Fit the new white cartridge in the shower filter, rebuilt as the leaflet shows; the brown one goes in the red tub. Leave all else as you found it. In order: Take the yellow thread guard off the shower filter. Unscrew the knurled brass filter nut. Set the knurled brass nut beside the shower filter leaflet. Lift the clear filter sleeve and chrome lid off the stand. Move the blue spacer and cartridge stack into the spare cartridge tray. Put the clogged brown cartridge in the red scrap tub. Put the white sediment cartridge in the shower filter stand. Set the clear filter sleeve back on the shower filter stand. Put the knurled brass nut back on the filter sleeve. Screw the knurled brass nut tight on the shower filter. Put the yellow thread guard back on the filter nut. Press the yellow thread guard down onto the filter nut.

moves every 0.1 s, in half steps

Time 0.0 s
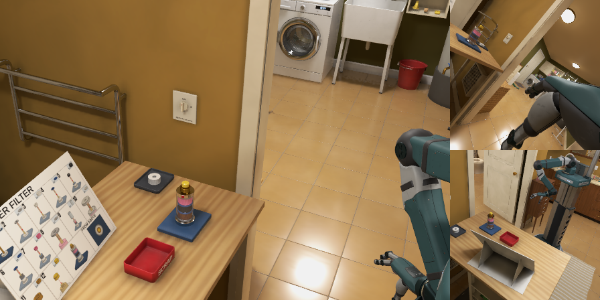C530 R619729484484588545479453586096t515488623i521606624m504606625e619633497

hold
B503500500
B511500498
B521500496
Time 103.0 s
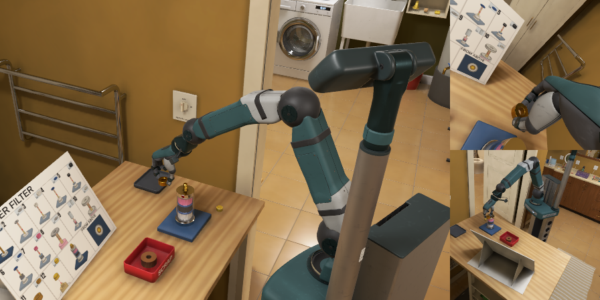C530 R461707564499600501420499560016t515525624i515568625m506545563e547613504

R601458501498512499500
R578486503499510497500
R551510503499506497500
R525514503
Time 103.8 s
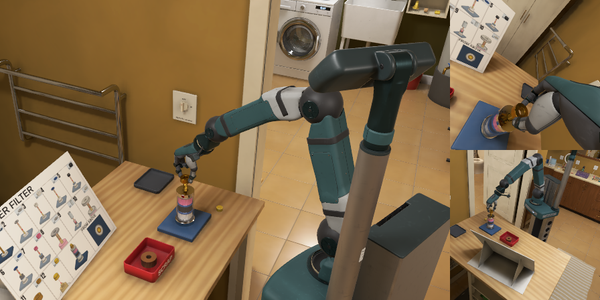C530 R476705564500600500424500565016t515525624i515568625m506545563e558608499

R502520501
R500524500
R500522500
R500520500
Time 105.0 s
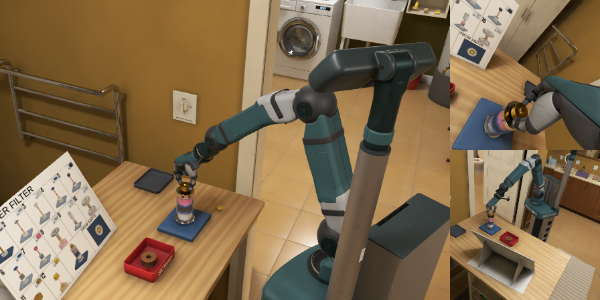C530 R476712564500600500424500565018t515524624i515569625m506545563e555609501

Rt500495500i500505500
Rt500482500i500518500m500499505
Rt500474500i500526500m500498507
Rt500478500i500521500m500499509
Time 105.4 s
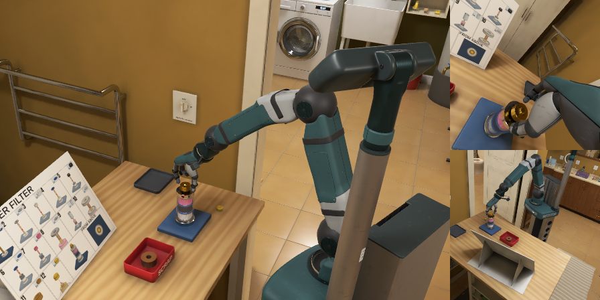C530 R476712564500600500424500565040t515509625i515586626m506543567e555609501

hold
Ri500502500m500501504
R499500502m500500502
R489502511m500500502
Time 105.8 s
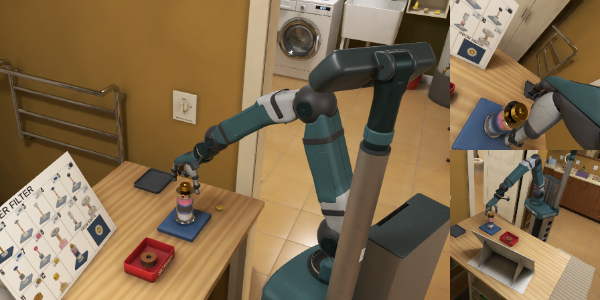C530 R476712564500600500424500565058t515497625i515596625m506544573e555609501

R475502520t500501500
R463502522
R459502516500498500500
R467500506500496500500
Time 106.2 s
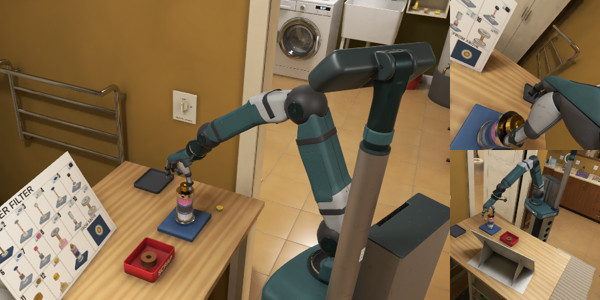C530 R469713568501600499423501564060t514494624i515596625m506543574e550612505

R477500499
R479500498501498503500t502507501
R480498503502498501500t501509502
R482498508t500510502
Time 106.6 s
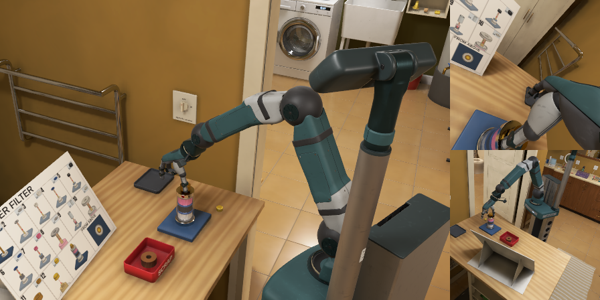C530 R465713568501600500422501563063t518492623i515596625m506543574e548613506

R483500510t498511502
R485500511t495511501
R488500513t493510501
R492500514t492507500
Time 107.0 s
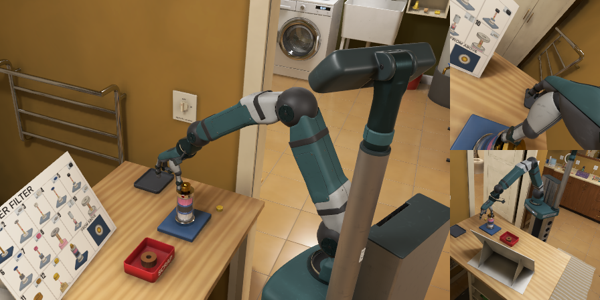C530 R463713569501600500422501563056t521499625i515596625m506543574e546615508

R496500516t491504500
R498500516500502500500t490502500
R501502518t490498500
R505500515502502501500t494496499
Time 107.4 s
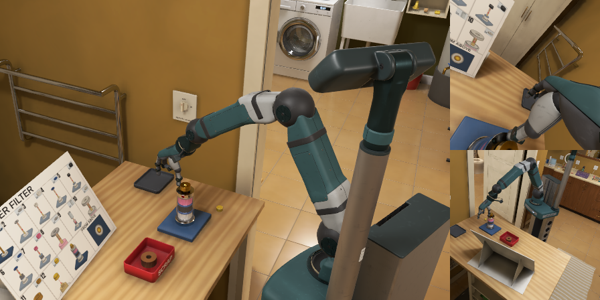C530 R462713574501600500423501564051t512504625i515596625m506543574e545616509

R507500514502502501500t499495499
R512500513500504500500t502494499
R514500512500504500500t503494499
R516500509t503493499
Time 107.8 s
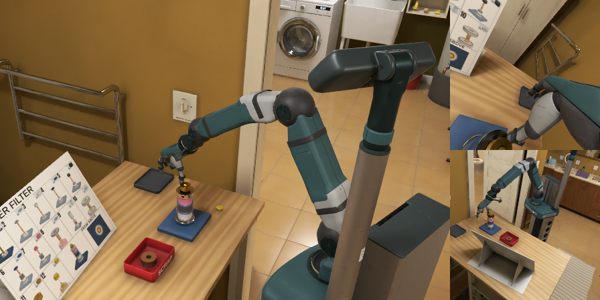C530 R464713576500600500424500565053t512502625i515596625m506543574e546616510

R517500505500502500500
R519500501500504500500t501492499
R520500497t501491499
R520500493t501490499
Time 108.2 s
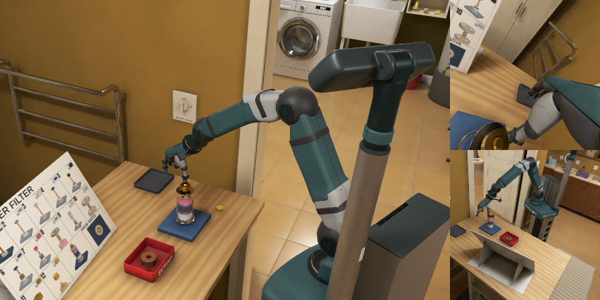C530 R467713578500600500426500567054t513501625i515596625m506543574e547615510

R517500490t502489499
R516500487t503490498
R514500486t505492498
R510500485t507494499
